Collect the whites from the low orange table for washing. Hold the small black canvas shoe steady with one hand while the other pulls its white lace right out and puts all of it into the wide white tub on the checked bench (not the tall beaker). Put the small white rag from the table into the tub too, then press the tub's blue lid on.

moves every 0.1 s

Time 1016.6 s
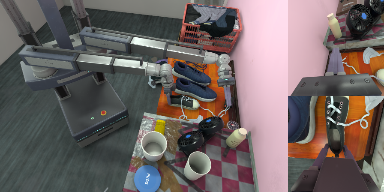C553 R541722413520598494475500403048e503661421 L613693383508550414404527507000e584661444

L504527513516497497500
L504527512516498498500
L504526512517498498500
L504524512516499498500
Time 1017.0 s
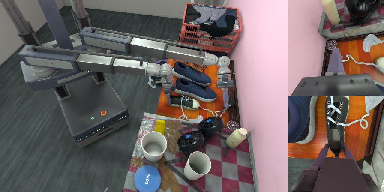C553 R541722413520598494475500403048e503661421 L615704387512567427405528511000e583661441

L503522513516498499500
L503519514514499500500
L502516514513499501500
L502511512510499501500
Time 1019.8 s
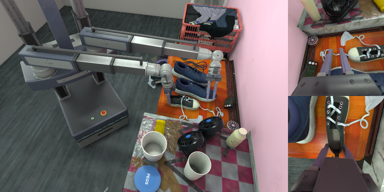C553 R541722413520598495475500403048e503661421 L593704402487569429403505523022e577661452

L453500510506509515500
L455503509508508513500
L457505508510508511500
L460505507510508510500
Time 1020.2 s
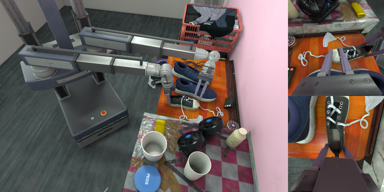C553 R541722413520598494475500403048e503661421 L576706406467571438407485533022e572661451

L468504505509506508500
L478502504506504505500
L488500502503502502500
hold
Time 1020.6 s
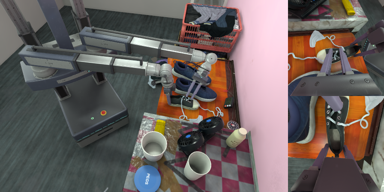C553 R541722413520598494475500403048e503661421 L566707407458573447410475537022e568661448

hold
hold
L499500500501502499490
L499502500502504498500
L498505501504507497500
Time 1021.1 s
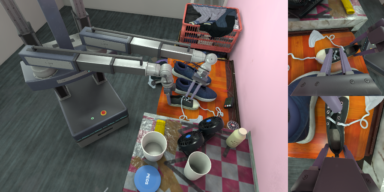C553 R541722413520598495475500403048e503661421 L566708408457574449411475539021e568661447

L498507502505509496500
L497507502505508496500
L498507501505506496500
L498507500505504495500
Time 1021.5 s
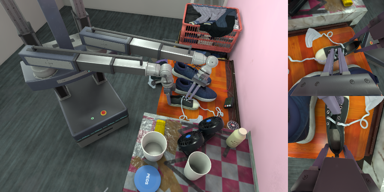C553 R541722413520598494475500403048e503661421 L565711408456580458414477546012e568661442

L498507499504502495500
L498505499503500496500
L499503499502500497500
hold
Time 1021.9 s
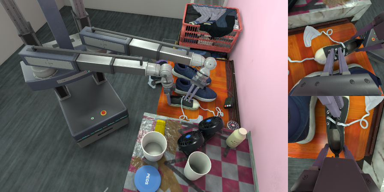C553 R541722413520598495475500403048e503661421 L565714408460584463414479547012e566661440

L500500500501500499500
hold
hold
hold
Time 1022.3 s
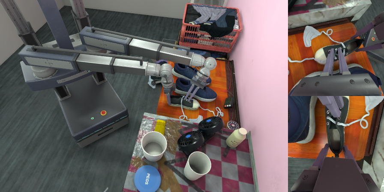C553 R541722413520598494475500403048e504661421 L565714408460584463414479547012e566661439

L499500499500500499488
hold
hold
hold
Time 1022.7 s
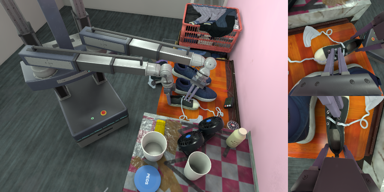C553 R541722413520598495475500403048e504661421 L564713408459583463414479547005e566661440

hold
hold
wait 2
L502499498499499499500
L502498497497499499500
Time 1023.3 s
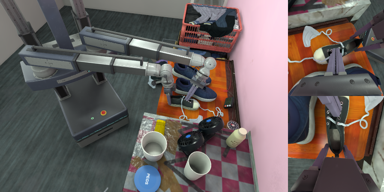C553 R541722413520598495474500403048e504661421 L564713408459583463414479547001e566661440

L502495496495498499500
L501493496493498499500
L503491493493498501500
L506490489494499503500
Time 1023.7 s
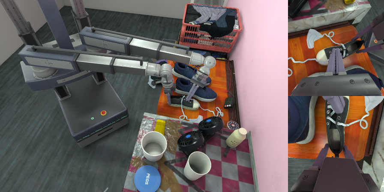C553 R541722413520598494475500403048e504661421 L565712406461580455413483546001e566661442

L510491486495500504500
L511492485496500503500
L510493486497500502500
L508495488498500501500
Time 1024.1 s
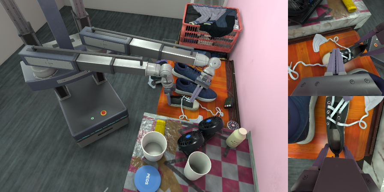C553 R541722413520598494474500403048e504661421 L569709401457576451414482547001e572661440

L505496493
hold
hold
L500498500500500500500
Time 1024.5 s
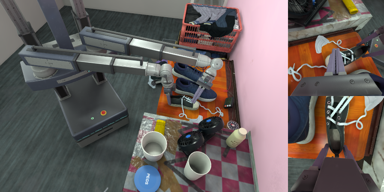C553 R541722413520598494475500403048e504661421 L571709399457575451414482548001e574661438

hold
L502498498499499499500
L505496495496498498500
L509494491493497496500
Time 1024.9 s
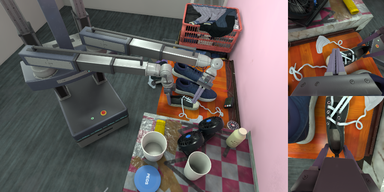C553 R541722413520598494475500403048e504661421 L572708399458575449413483547001e574661439

L513492488491496494500
L516491485490496493500
L517490484489495492500
L518488483489495493500
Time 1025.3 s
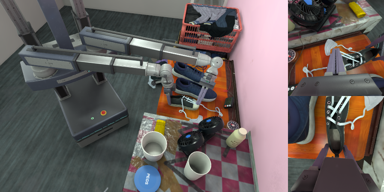C553 R541722413520598494474500403048e504661421 L577706393467571437410497544001e574661440

L520486481489496496500
L524483478489498499500
L526481476489499501500
L525481478490499503500
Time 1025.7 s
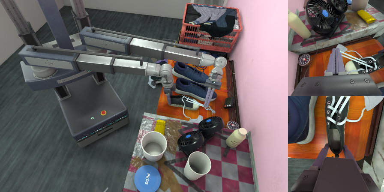C553 R541722413520598494474500403048e504661421 L586700386471562427409505540001e580661439

L521484482492499503500
L514488488495500502500
L506493493
L500496498499500500500
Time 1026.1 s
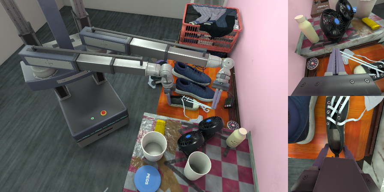C553 R541722413520598494475500403048e504661421 L593696380469555422408505540001e588661437

L499498500
hold
hold
hold
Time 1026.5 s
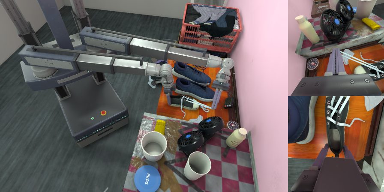C553 R541722413520598494475500403048e503661421 L593696380470555422408505540001e587661437

hold
L499498499
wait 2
L501495498498499499500
L504491496495499499500
L509485493492498499500
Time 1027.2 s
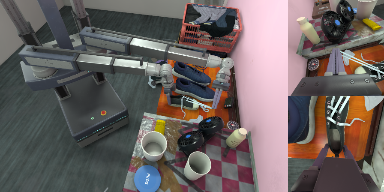C553 R541722413520598494475500403048e503661421 L593695380471553421408507539001e587661437

L513479489489497498500
L515475487487496497500
L515474487486495496500
L515473487486495496500
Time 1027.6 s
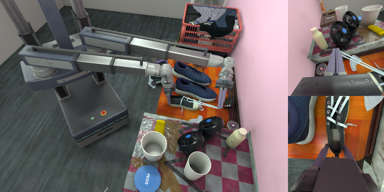C553 R541722413521598494474500403048e503661421 L598687375476541412407516533001e589661438

L515473487486494496500
L515475488488495496500
L512479490490495496500
L507485493493497497500
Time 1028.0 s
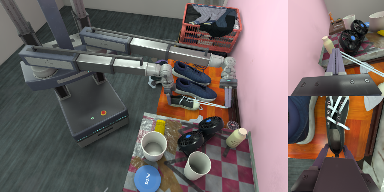C553 R541722413521598494474500403048e503661421 L604679371483528405406525524001e590661438

hold
hold
hold
hold
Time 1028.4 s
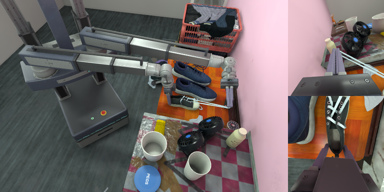C553 R541722413521598494475500403048e504661421 L605677370485525404406527522001e590661438

hold
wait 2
L501493499497499501500
L502487498495499501500
L503479497491498502500
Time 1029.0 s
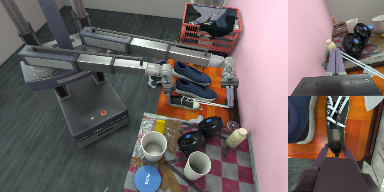C553 R541722413521598494475500403048e504661421 L605675370485522404406526521001e590661438

L504474496489497502500
L505471496488497503500
L505471496487497503500
L504470496487497503500
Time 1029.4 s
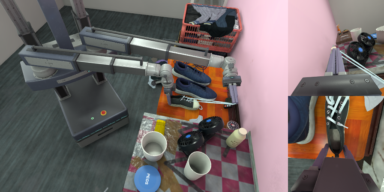C553 R541722413521598494475500403048e503661421 L607666369488507401404525513001e590661438

L504470496487497502500
L503471497487498502500
L503471498487499502500
L502470500487499502500
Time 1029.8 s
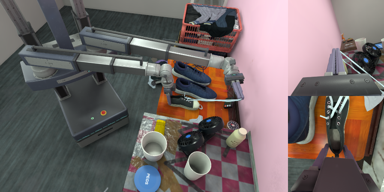C553 R541722413521598494475500403048e503661421 L608655368491490401403524507001e590661437

L501469502487499501500
L500470503487500501500
L500471502487500501500
L500475502489500501500
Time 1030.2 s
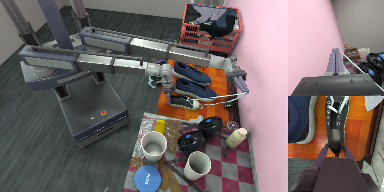C553 R541722413520598494475500403048e504661421 L609644369491473404403523502001e590661436

L499481501492500500500
L499488501495500500500
hold
hold
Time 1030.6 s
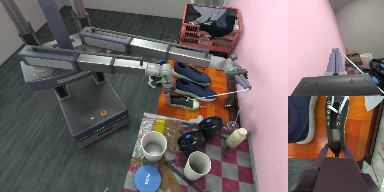C553 R541722413520598494475500403048e504661421 L609640369492465407403523500001e590661435

hold
hold
hold
hold
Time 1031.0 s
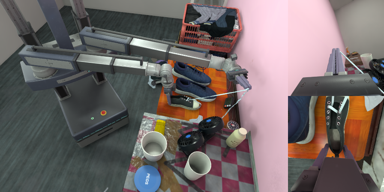C553 R541722413520598494475499403048e504661421 L609640369492465407403523500001e590661435

hold
hold
hold
hold
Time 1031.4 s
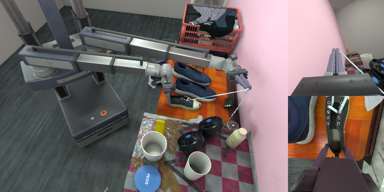C553 R541722413520598494475499403048e504661421 L609640369492465407403523500001e590661435

hold
hold
hold
hold
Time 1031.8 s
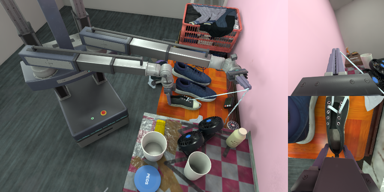C553 R541722413520598494475499403048e504661421 L609640369492465407403523500001e590661435

hold
hold
hold
hold
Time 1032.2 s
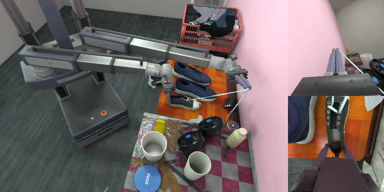C553 R541722413520598494475499403048e504661421 L609640369492465407403523500001e590661435

hold
hold
hold
hold
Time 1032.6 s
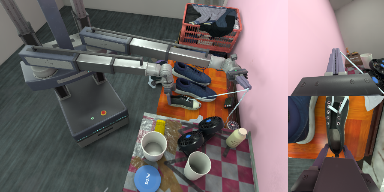C553 R541722413520598494475499403048e504661421 L609640369492465407403523500001e590661435

hold
hold
hold
hold
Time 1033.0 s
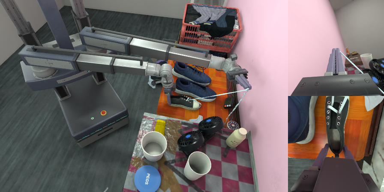C553 R541722413520598494475499403048e504661421 L609640369492465407403523500001e590661435

hold
hold
hold
hold
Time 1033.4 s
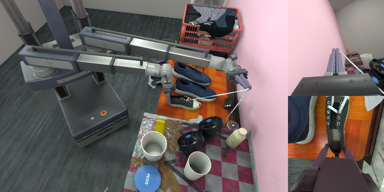C553 R541722413520598494475499403048e504661421 L609640369492465407403523500001e590661435

hold
hold
hold
hold
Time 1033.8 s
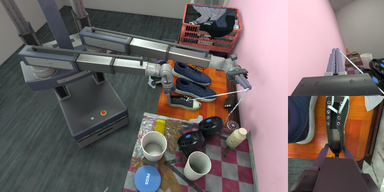C553 R541722413520598494475499403048e504661421 L609640369492465407403523500001e590661435

hold
hold
hold
hold
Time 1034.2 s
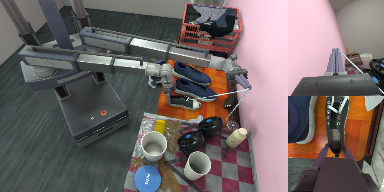C553 R541722413520598494475499403048e504661421 L609640369492465407403523500001e590661435

hold
hold
hold
hold
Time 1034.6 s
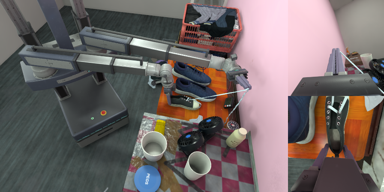C553 R541722413520598494475499403048e504661421 L609640369492465407403523500001e590661435

hold
hold
hold
hold
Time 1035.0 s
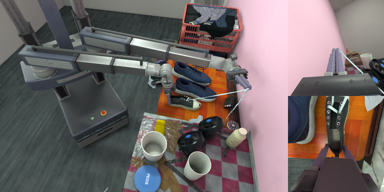C553 R541722413520598494475499403048e504661421 L609640369492465407403523500001e590661435

hold
hold
hold
hold
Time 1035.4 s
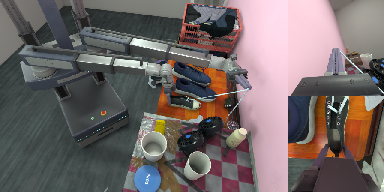C553 R541722413520598494475500403048e504661421 L609640369492465407403523500001e590661435

hold
L499497500
L500493502497500500500
L501487505495500500500
L502479510490499500500
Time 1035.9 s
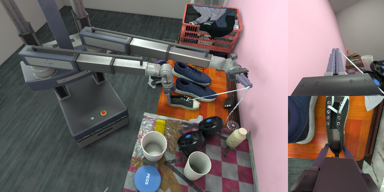C553 R541722413520598494475500403048e503661421 L610637370492461408403522499001e590661435

L503472514487499501500
L503469515485499501500
L503469515484499501500
L503469515484499500500
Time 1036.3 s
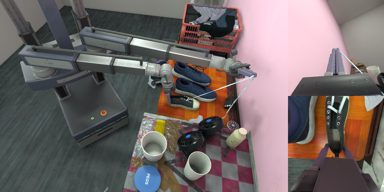C553 R541722413521598494475500403048e503661421 L611626376494443418402520493001e591661436

L503470515484499500500
L504472520485498500500
L505475525486498501500
L506478534487498501500
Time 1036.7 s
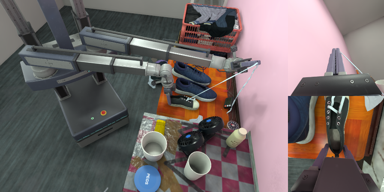C553 R541722413520598494475500403048e503661421 L613616385496428431402518487001e592661436

L507479539487497500500
L507480543487497500500
L507481544487497500500
L507482543487497500500
